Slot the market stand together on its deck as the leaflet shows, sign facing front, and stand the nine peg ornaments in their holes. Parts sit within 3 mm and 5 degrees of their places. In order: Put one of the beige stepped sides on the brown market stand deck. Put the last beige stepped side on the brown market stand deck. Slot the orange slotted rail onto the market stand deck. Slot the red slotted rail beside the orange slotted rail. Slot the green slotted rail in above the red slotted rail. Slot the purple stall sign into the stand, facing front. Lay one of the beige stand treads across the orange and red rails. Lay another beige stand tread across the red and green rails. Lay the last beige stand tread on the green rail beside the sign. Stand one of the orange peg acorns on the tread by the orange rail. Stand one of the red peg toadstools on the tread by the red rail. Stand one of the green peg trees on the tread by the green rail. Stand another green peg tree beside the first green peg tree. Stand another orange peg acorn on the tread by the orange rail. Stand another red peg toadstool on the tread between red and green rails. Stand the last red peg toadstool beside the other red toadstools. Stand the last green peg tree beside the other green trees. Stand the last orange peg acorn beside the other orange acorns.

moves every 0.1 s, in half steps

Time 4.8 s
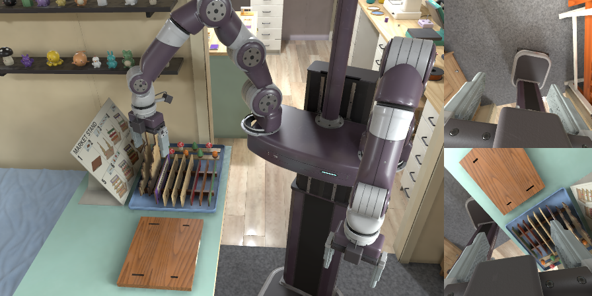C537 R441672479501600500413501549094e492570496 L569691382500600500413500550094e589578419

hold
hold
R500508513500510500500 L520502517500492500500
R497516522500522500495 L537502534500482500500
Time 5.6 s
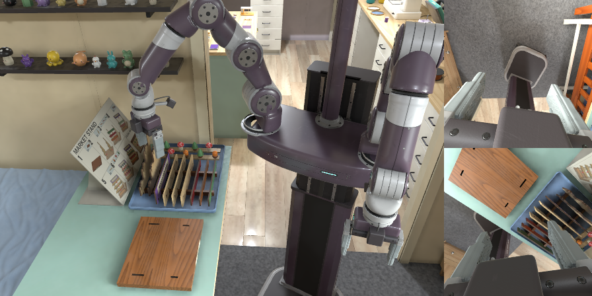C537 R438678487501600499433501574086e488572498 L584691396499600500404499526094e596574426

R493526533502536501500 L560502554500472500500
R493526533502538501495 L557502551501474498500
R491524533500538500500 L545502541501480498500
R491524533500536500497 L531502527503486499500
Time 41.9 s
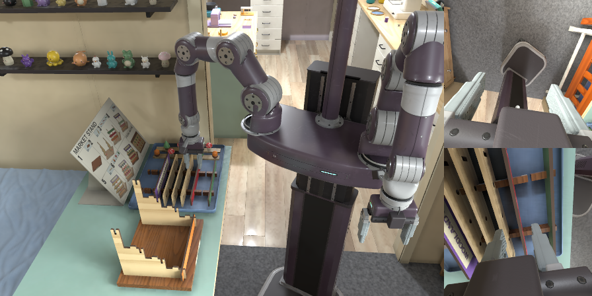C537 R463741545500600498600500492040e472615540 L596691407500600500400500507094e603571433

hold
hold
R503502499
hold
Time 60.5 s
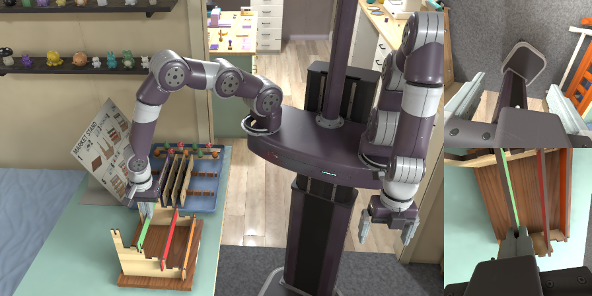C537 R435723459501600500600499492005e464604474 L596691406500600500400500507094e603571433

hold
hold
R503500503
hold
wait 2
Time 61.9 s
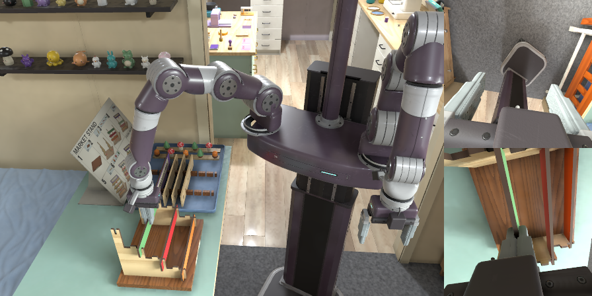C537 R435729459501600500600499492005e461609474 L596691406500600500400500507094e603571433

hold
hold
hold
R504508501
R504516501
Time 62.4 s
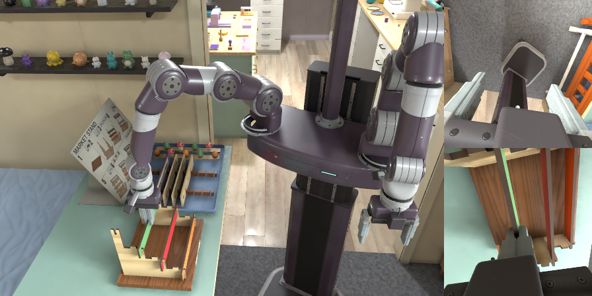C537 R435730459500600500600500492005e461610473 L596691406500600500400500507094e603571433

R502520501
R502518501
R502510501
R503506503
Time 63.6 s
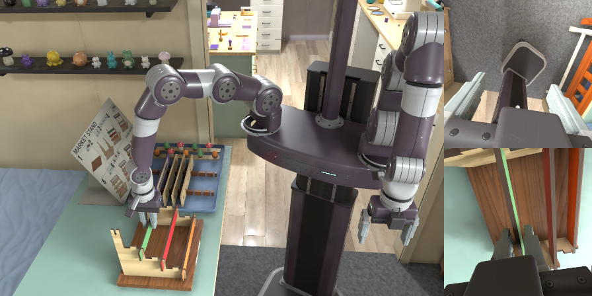C537 R435734459500600500600500492020e460612473 L596691406500600500400500507094e603571433

R502448501
R503420503
R504402508501502498503
R502396518
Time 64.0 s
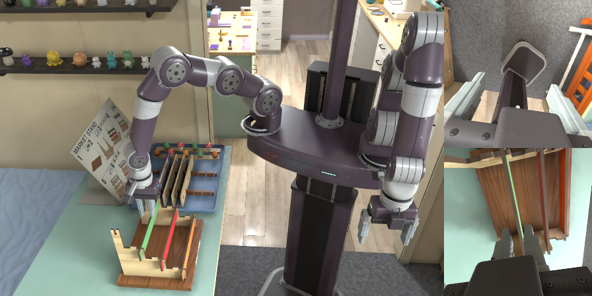C537 R435720459500600499600500492020e466599476 L596691406500600500400500507094e603571433

R500398532
R498416554
R497438577501500498504
R495470595
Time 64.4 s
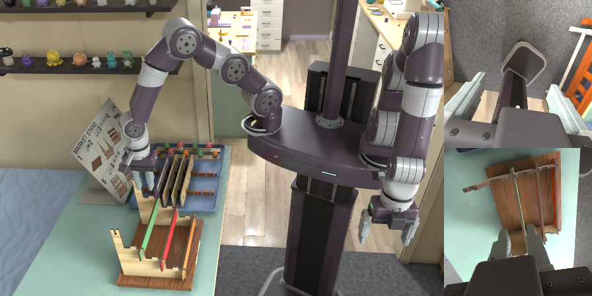C537 R434699470500600499600500491027e473585486 L596691406500600500400500507094e603571433

R494502604
R494528606
R495542602502498501503
R496550600
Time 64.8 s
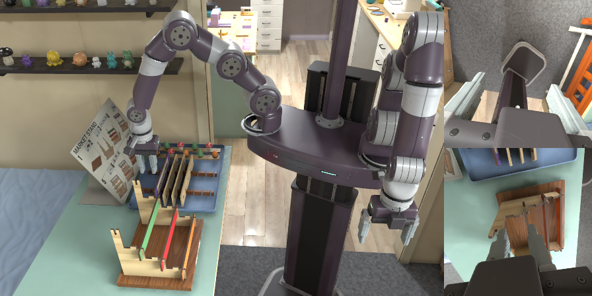C537 R432703492501600499600499492030e469586499 L596691406500600500400500507094e603571433

R496552598502500501503
R496554598
R496554598
R496554598
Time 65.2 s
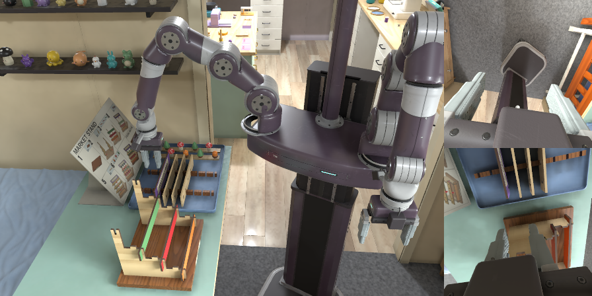C537 R431714513501600499600499492033e462594512 L596691406500600500400500507094e603571433

R495554597502500501504
R496554598
R497554596
R497550590
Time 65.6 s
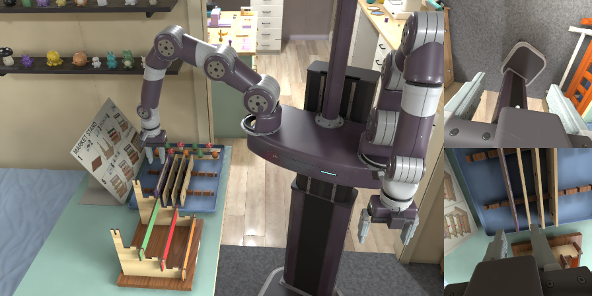C537 R430725534501600498600499492037e459605527 L596691406500600500400500507094e603571433

R498546582502500501503
R498534561
R498520537
R501510517
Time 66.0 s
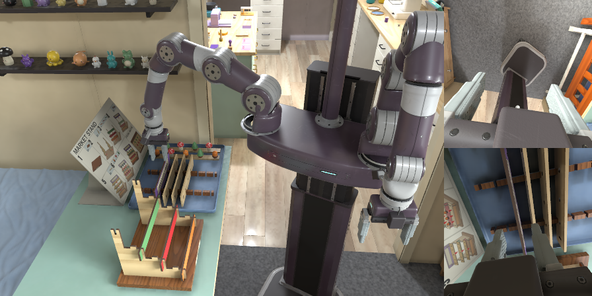C537 R429733547501600498600499492040e458613536 L596691407500600500400500507094e603571433

hold
hold
hold
R500518500500500500490
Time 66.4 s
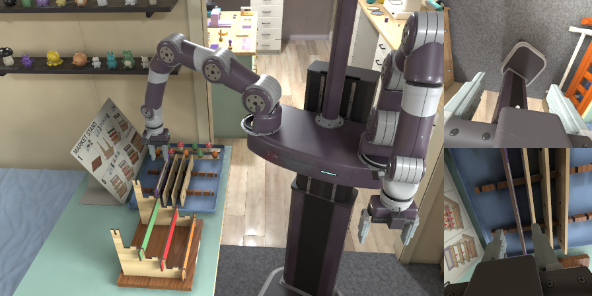C537 R429733548501600499600499492040e458614536 L596691406500600500400500507094e603571433

R500538500499500502480
R502558501
R502568501
R503564499
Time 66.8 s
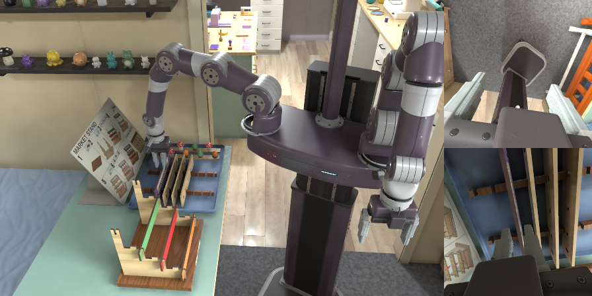C537 R429742548501600499600499492020e456624538 L596691407500600500400500507094e603571433

R503550499
R503536499
R503524499
R502512501
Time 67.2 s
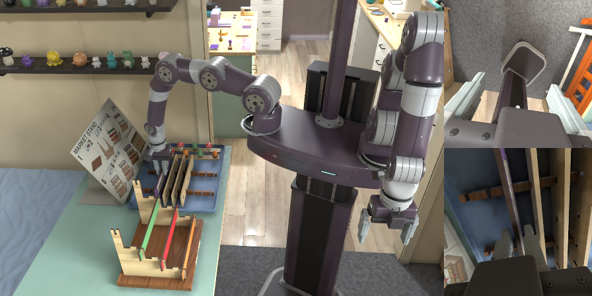C537 R429753548501600499600499492020e455631538 L596691406500600500400500507094e603571433

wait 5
R501500498
hold
hold
hold
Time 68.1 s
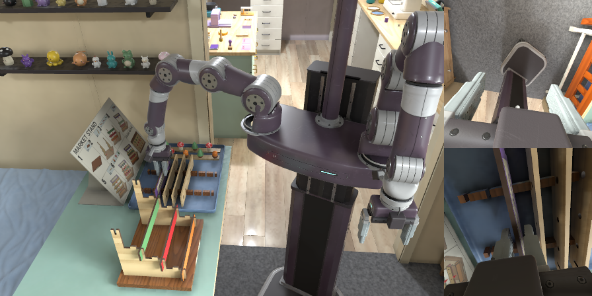C537 R429753548500600499600500492020e455631538 L596691406500600500400500507094e603571433

R503502499500500500480
hold
hold
hold
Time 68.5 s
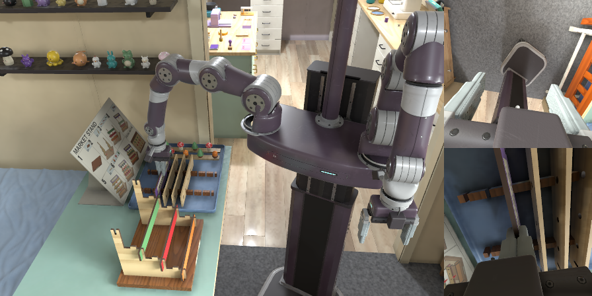C537 R429753548500600499600500492005e454632538 L596691406500600500400500507094e603571433

R503488499
R503464499
R503438499
R503414499
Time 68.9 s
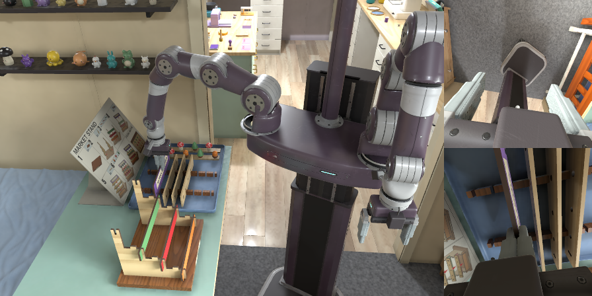C537 R429743548500600499600500492005e456624537 L596691407500600500400500507094e603571433

R503400497
R504398495501500498500
R501398490
R500402481
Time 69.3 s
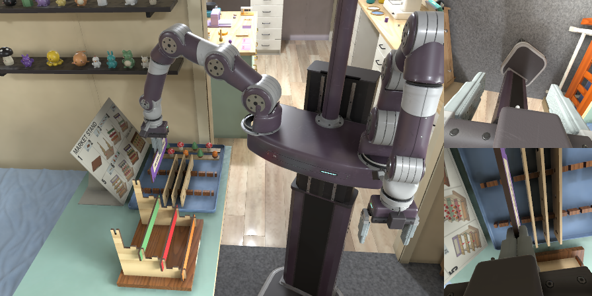C537 R429723547500600500600500492005e461605534 L596691406500600500400500507094e603571433

R498402470
R497408459
R497414446
R495422433
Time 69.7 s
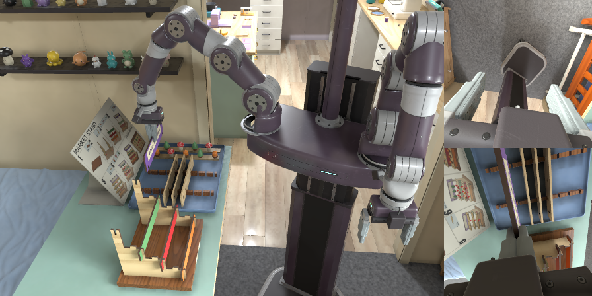C537 R427701537500600500600500492005e468590526 L596691406500600500400500507094e603571433

R493434422
R492446411
R492460406
R491470402
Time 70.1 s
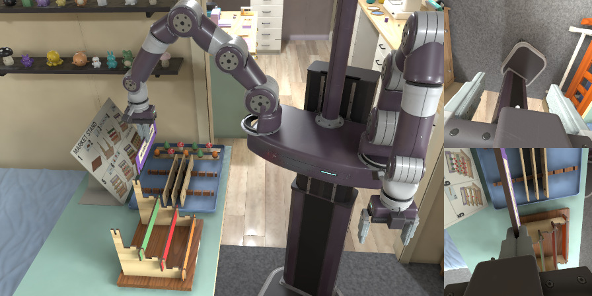C537 R425690517500600500600500492005e473582514 L596691406500600500400500507094e603571433

R490478397
R490486397
R490490397
R491492396
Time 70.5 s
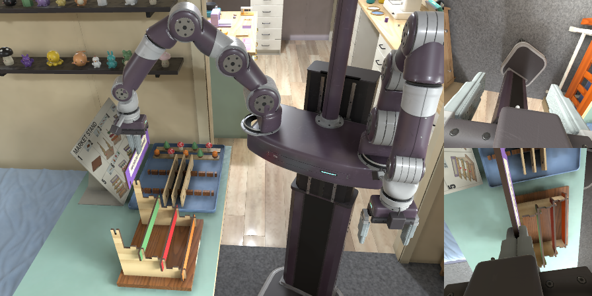C537 R423687495501600500600499492005e473582502 L596691406500600500400500507094e603571433

R491494396
R491494396
R489494395
R489494395
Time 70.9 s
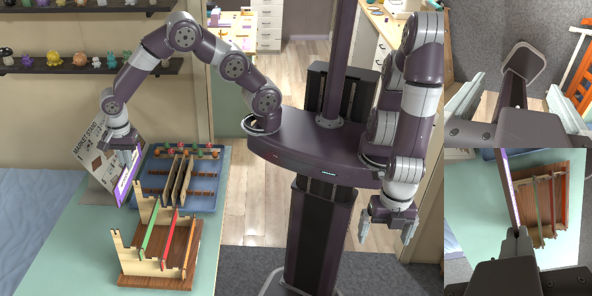C537 R420685473501600500600499492005e472584491 L596691406500600500400500507094e603571433

R491510408
R494536430
R498546457
R499540483
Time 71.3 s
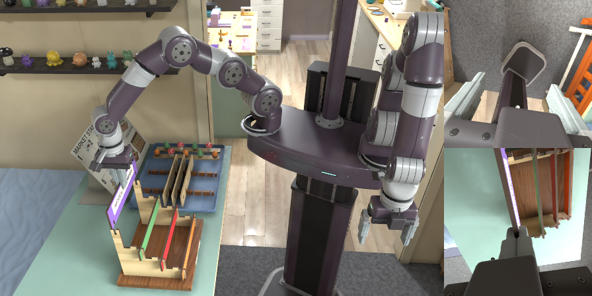C537 R419692460501600500600499492005e469591482 L596691406500600500400500507094e603571433

R503526497
R504510501
R504502501
hold
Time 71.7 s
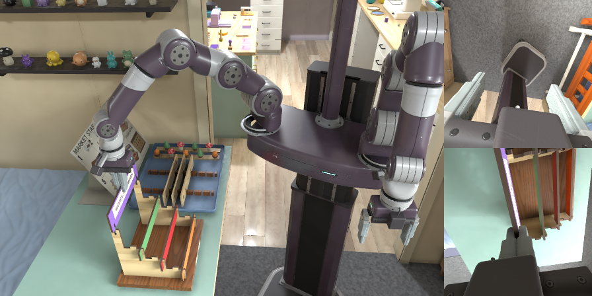C537 R419694460501600499600499492005e468593482 L596691406500600500400500507094e603570433

hold
R502512501
R502522501
R502524501
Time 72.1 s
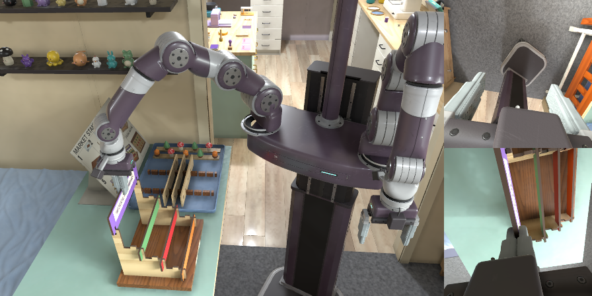C537 R419697459501600500600499492005e467594481 L596691406500600500400500507094e603571433

R502520501
R504516501
R504512501
R504508501
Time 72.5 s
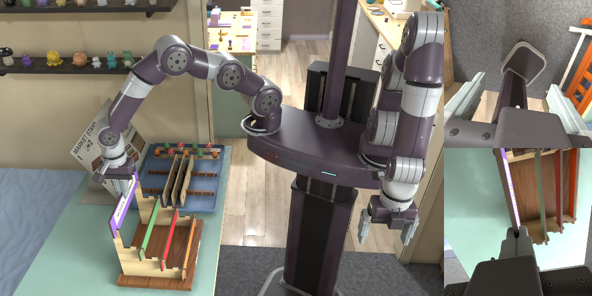C537 R419701459501600500600499492005e466596481 L596691406500600500400500507094e603571433

R504506501
R502504501
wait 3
R504500501
hold
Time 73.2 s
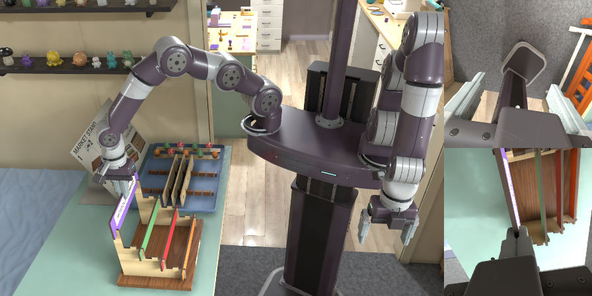C537 R419701459501600500600499492005e466597480 L596691406500600500400500507094e603571433

R504508501
R502516501
R502518501
R502518501
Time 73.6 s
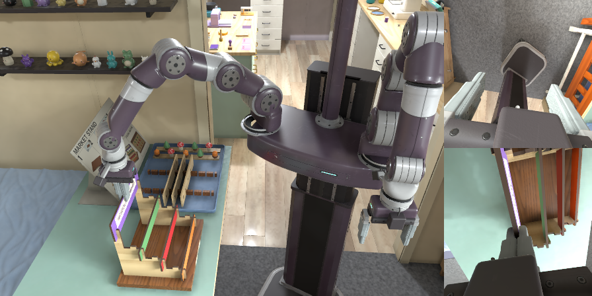C537 R419704459501600500600499492005e465598480 L596691406500600500400500507094e603571433

hold
hold
R504502501500500500515
hold
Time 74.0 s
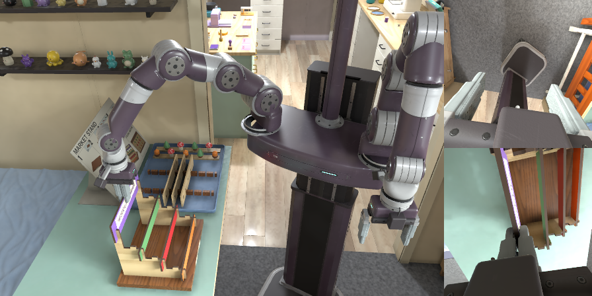C537 R419705459501600499600499492008e464599480 L596691406500600500400500507094e603571433

hold
hold
R503496503
R503476503
